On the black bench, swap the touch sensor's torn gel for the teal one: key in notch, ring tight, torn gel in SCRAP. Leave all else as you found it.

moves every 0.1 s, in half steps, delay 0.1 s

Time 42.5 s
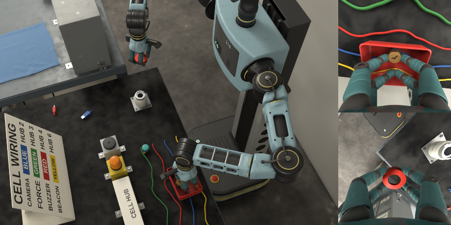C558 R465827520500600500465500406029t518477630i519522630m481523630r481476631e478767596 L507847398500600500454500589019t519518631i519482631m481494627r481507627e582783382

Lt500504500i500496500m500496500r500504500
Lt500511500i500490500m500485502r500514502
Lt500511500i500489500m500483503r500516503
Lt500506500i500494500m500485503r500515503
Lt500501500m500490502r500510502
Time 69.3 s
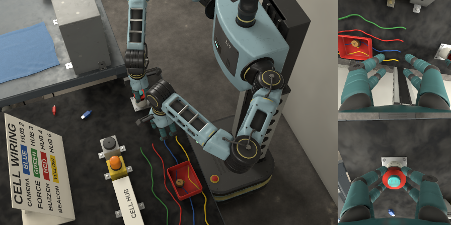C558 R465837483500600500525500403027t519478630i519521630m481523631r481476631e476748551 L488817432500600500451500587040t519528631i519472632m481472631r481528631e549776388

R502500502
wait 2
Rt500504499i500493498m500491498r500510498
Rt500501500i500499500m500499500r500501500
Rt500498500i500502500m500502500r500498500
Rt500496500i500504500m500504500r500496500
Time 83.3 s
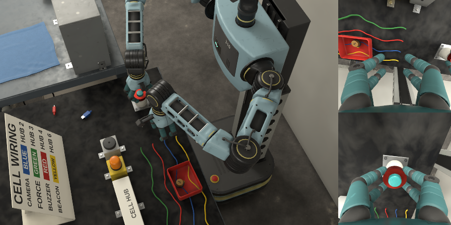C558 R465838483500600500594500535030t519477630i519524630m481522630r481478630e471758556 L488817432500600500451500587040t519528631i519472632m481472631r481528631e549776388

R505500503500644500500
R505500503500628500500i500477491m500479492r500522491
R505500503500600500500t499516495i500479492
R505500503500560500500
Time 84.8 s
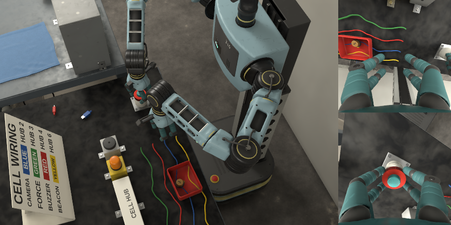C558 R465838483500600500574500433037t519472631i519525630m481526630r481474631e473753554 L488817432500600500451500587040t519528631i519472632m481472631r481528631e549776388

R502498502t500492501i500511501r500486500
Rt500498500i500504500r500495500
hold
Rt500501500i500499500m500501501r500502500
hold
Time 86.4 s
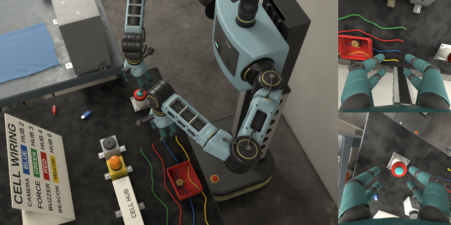C558 R463820489499600499573500432058t518463631i519537631m481537631r481463631e476747561 L488817432500600500451500587040t519528631i519472632m481472631r481528631e549776388

R475462577
R483478555
R490488533
hold
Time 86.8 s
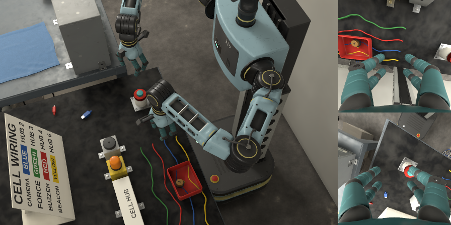C558 R459813501500600499573500432058t518463631i519537631m481537631r481463631e479744574 L488817432500600500451500587040t519528631i519472632m481472631r481528631e549776388

hold
hold
hold
hold
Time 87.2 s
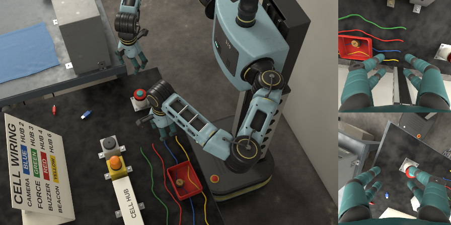C558 R458813502500600500573500432058t518463631i519537631m481537631r481463631e479744575 L488817432500600500451500587040t519528631i519472632m481472631r481528631e549776388

hold
hold
hold
hold
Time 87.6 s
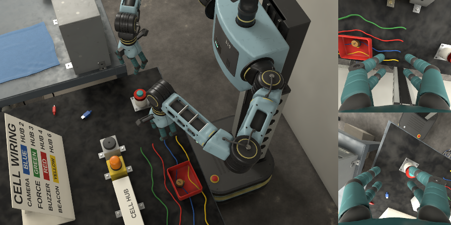C558 R458813502500600500573500432058t518463631i519537631m481537631r481463631e479744575 L488817432500600500451500587040t519528631i519472632m481472631r481528631e549776388

hold
hold
hold
hold
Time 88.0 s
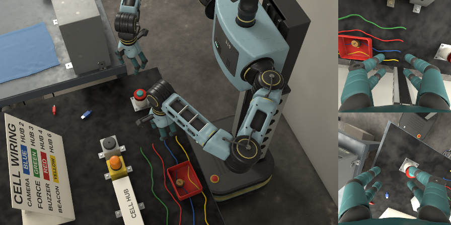C558 R458813502500600500573500432058t518463631i519537631m481537631r481463631e479744575 L488817432500600500451500587040t519528631i519472632m481472631r481528631e549776388

done
